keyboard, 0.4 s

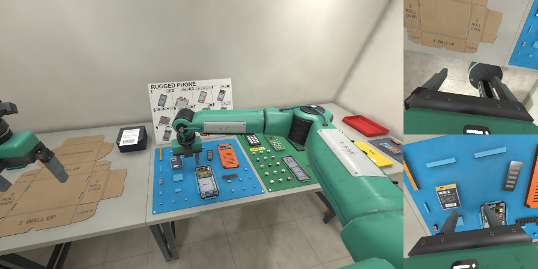R -55 512 449, 1 100 0, 98 -1 20, 62. L -389 315 221, 0 100 0, 98 0 19, 110. Base. Camera 551, 0 62 78, 100 0 0

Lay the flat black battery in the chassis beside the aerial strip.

R> a46 f5 w20 e1
